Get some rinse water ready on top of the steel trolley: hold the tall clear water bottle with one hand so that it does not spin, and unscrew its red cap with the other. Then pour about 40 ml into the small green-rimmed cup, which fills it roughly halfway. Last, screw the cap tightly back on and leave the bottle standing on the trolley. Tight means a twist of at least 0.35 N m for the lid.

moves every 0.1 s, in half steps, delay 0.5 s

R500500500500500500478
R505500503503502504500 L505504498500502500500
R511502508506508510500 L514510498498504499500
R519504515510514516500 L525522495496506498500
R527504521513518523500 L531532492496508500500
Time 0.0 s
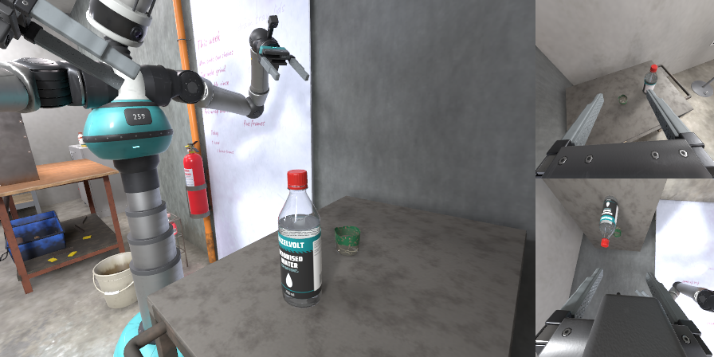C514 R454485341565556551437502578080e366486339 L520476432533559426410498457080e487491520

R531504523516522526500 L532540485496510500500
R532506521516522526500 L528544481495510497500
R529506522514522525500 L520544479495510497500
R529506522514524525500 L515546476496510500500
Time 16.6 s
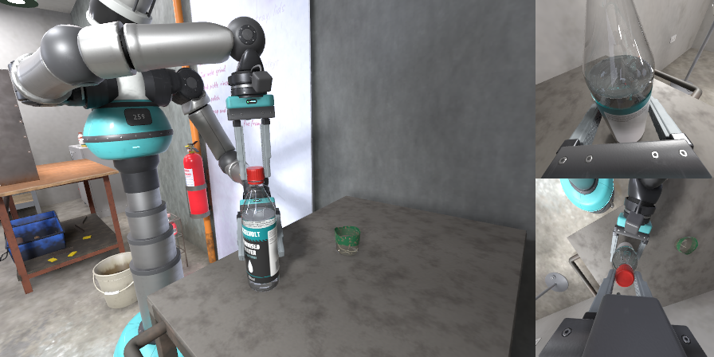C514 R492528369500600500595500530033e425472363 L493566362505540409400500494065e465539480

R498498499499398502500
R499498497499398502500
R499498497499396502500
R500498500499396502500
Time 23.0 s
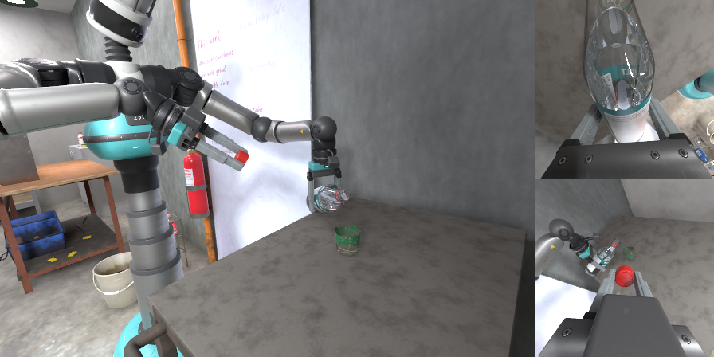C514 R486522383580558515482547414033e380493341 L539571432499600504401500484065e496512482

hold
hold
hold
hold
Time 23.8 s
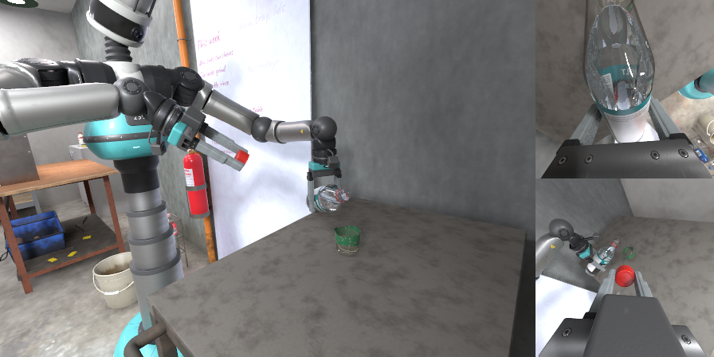C514 R487522383580558515482547414033e380493341 L539571432499600504401500484065e496512482

hold
hold
hold
hold
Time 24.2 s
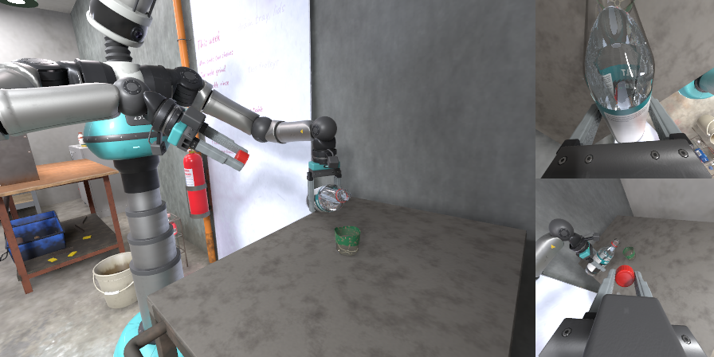C514 R487522383580558515482547414033e380493341 L539571432499600504401500484065e496512482

hold
hold
hold
hold
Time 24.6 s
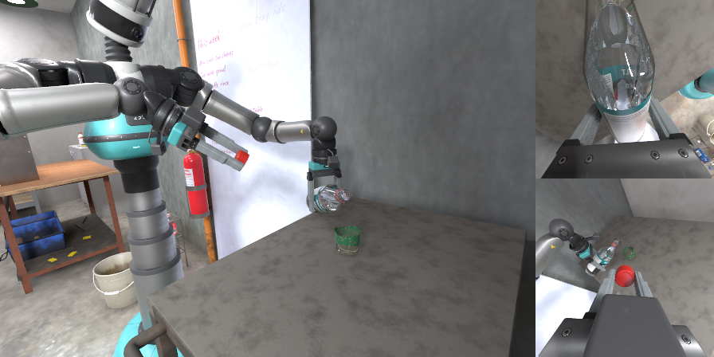C514 R487522383580558515482547414033e380493341 L539571432499600504401500484065e496512482

hold
hold
hold
hold
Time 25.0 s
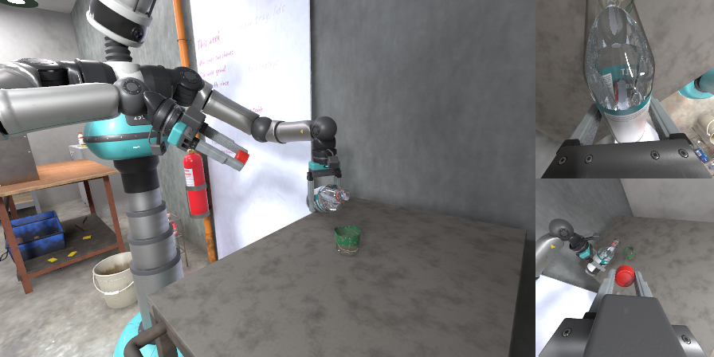C514 R487522383580558515482547414033e380493341 L539571432499600504401500484065e496512482

hold
hold
hold
hold
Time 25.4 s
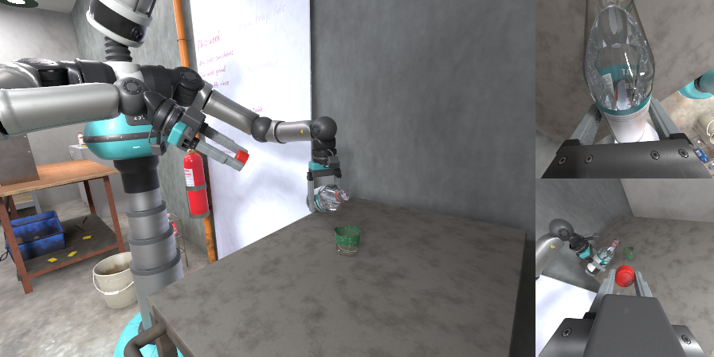C514 R487522383580558515482547414033e380493341 L539571432499600504401500484065e496512482

hold
hold
hold
hold
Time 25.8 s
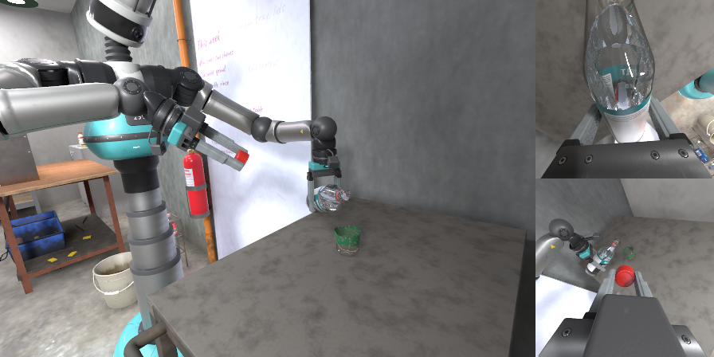C514 R487522383580558515482547414033e380493341 L539571432499600504401500484065e496512482

hold
hold
hold
hold
